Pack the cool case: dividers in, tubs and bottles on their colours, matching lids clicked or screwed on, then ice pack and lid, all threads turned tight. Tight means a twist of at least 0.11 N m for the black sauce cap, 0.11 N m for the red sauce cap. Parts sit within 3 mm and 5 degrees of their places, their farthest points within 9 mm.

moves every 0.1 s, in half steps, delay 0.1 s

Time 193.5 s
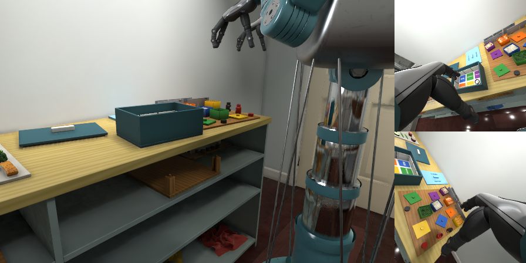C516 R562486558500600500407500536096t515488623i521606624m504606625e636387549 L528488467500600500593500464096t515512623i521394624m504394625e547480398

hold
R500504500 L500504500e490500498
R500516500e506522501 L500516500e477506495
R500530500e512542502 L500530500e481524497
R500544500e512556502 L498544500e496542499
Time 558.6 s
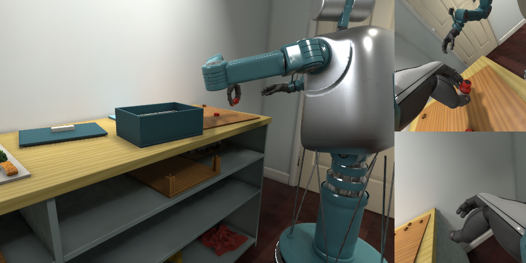C516 R599544616411543489488500599047t515516624i524578625m507578625e712551585 L546549563513599504434511426027t515474624i524432626m507432626e516514475

L496508503477486471500
L496510503479486471500
L498512502479488469500
L498514502477488469500e505510518
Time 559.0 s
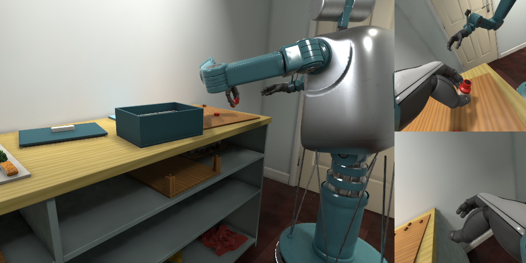C516 R599544616411543489488500599047t515516624i524578625m507578625e711551585 L546550563535593490444512418027t515474624i524432626m507432626e517516479

L498516502477488469500e505510518
L498516502477488469500
L500518502477488469500
L498520500479488471500
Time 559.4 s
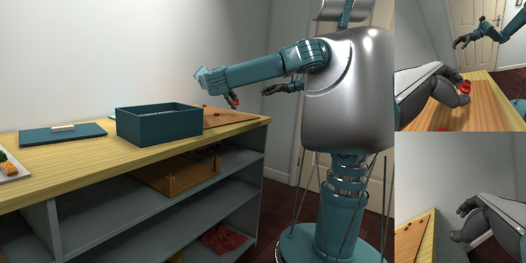C516 R599544616411543489488500599047t515516624i524578625m507578625e711552585 L546552563553582481453510412027t515474624i524432626m507432626e518519483

L498522500479488471500
L500522500480488473500
L500518502482490476500
L500514500485492480500
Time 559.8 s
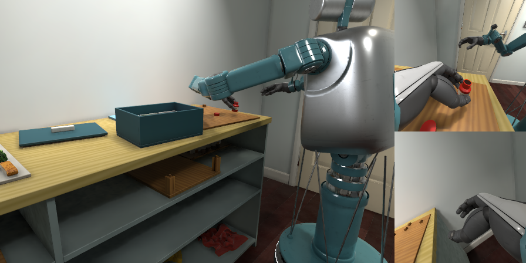C516 R599544616411543489488500599047t515516624i524578625m507578625e711552585 L547556563573563474464504407027t515474624i524432626m507432626e520524485

L500510500490494485500
L500508500495496491500
hold
hold
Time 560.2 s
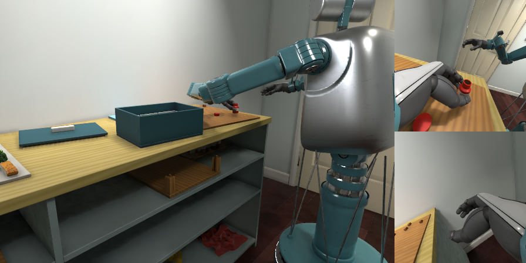C516 R599544616411543489488500599047t515516624i524578625m507578625e711552585 L547558563581552473468501405027t515474624i524432626m507432626e522526487

hold
L500506500501500504500
L502512500503500506500
L502516500
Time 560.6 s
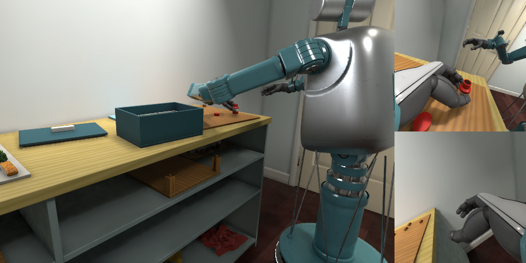C516 R599544616411543489488500599047t515516624i524578625m507578625e711552585 L547559563581553473468501405027t515474624i524432626m507432626e522526487

L500514500
L500510500
L500506500
L500504500
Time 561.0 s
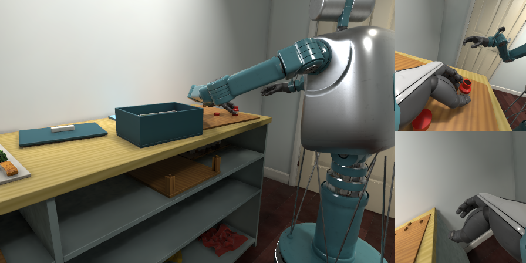C516 R599544616411543489488500599047t515516624i524578625m507578625e711552585 L547562563580554474468501405027t515474624i524432626m507432626e522527487

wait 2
Lt500499500
L498500500i500501500m500501500
Lt500501500i500499500m500499500
Lt500501500i500498500m500498500
Lt500502500i500497500m500497500
Lt500503500i500497500m500497500
Lt500508500i500493500m500493500
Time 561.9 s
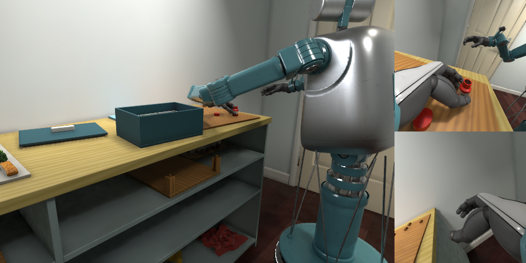C516 R599544616411543489488500599047t515516624i524578625m507578625e711552585 L547562563580554474468501405030t516475625i524430626m507430626e522528487

L498498502
L494494503t500504500
L488490504
L477484508
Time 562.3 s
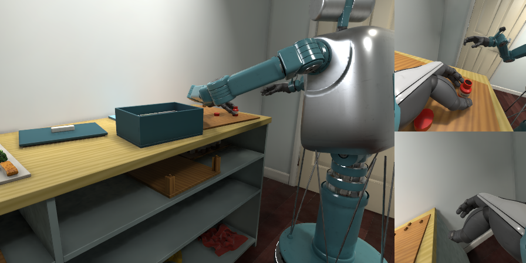C516 R599544616411543489488500599047t515516624i524578625m507578625e711552585 L547562563580554474468501405044t515482625i524423626m507424626e522527487

L469478509t500498500i500502500m500501500
L468472503500498502500m500502500
L469470497499496506500e489472494
L471470492498492514500
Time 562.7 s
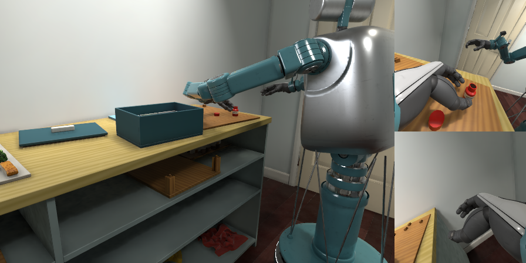C516 R599544616411543489488500599047t515516624i524578625m507578625e711552585 L541557564580554474469501405042t516481625i524425626m507424626e522525490

L471472492499486522500
L474480492498482529500
R498500498 L478484491499480531500
R490502485500500502500 L485490492499480533500
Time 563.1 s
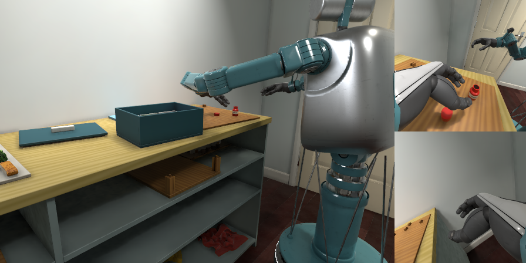C516 R599544616411543489488500599047t515516624i524578625m507578625e712551585 L536552563575563480476497403041t516480625i524425626m507425626e518518483

R479504471 L487494494499478533500
R466508450499498504500 L489498496499478533500
R454510434499498508500 L489500496499480533500
R444512421500498510500e444546450 L491500495499480533500
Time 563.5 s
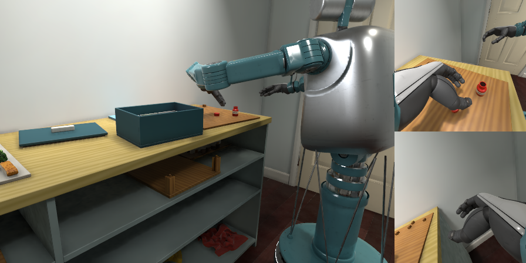C516 R595545610410542489488500599047t515516624i524578625m507578625e707555582 L531551562558581490494492400040t516480625i524425626m507425626e516513473

R438512412498498510500e439544444 L491502495499478531500
R436512409498496510500 L491502495499478533500
R436514409500496510500 L493504495499480533500
R438514408500498510500e442530426 L493506497499480533500
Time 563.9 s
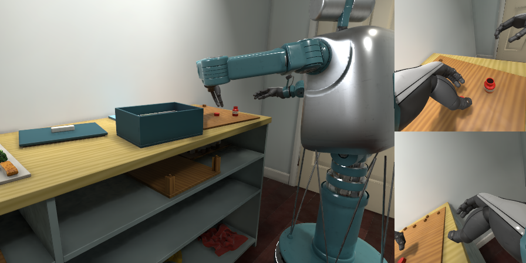C516 R582547592407535487486500599047t515516624i524578625m507578625e695565570 L529552561539592497512491401040t516480625i524425626m507425626e515509467

R438516410497498509500 L493508497497480533500
R441520418497498509500 L493508497497480531500
R448526425499496508500 L494506499498480529500
R461532441499498506500 L496504499500484524500
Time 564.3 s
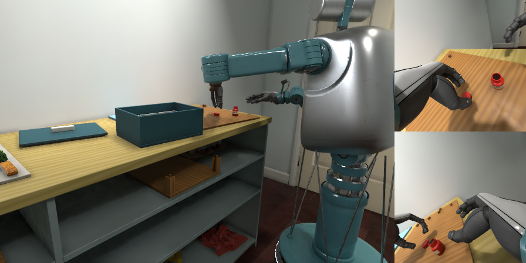C516 R569550574405529485484500599047t515516624i524578625m507578625e683570554 L527554561517599499527494404040t516480625i524425626m507425626e514507465

R472536462499498504500e492502463 L498504498501488520500
R485534480e501500482 L498504498500490514500
R497528492e507502493 L498504500500494510500
R500516498 L498504500
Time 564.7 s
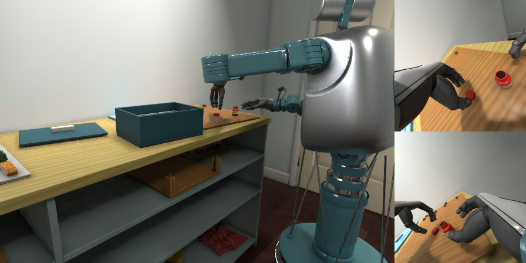C516 R562557565405525483483500599047t515516624i524578625m507578625e680571545 L525555560502600500537500407040t516480625i524425626m507425626e515507467

R500506500 L500504500
hold
hold
hold
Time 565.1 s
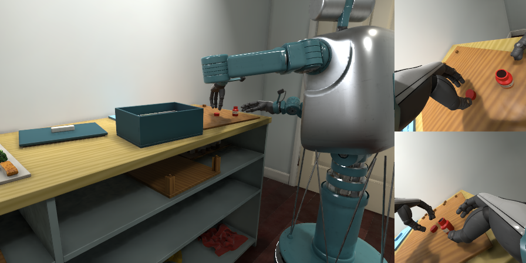C516 R562559564405525483483500599047t515516624i524578625m507578625e681571544 L525555560500600500538500408040t516480625i524425626m507425626e515508467

R486502500t500501500i500499500m500499500 L500518500
R471506496500500502500 L500534498
R463510493 L500538498e502506500
R463510493e466494503 L500528500
